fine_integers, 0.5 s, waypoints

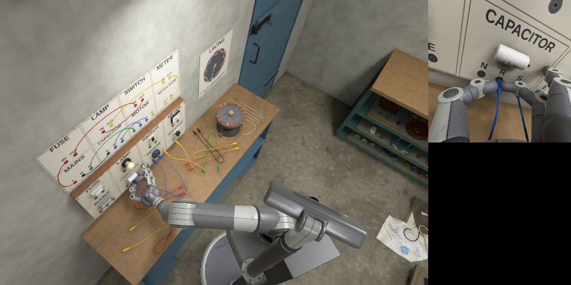R 586 496 944, 89 44 -14, 46 -82 34, 5, tips 0 -16 157, 30 95 176, 0 12 161, -30 95 177. Base. Camera -116 444 2381, 46 -26 -85, -39 -92 7
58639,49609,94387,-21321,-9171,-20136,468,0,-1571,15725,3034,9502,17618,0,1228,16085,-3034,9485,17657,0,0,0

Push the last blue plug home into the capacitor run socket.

58639,49609,94387,-21220,-9376,-19949,0,0,-1156,15516,3034,9336,17656,0,510,15671,-3034,9336,17666,32,1,-3
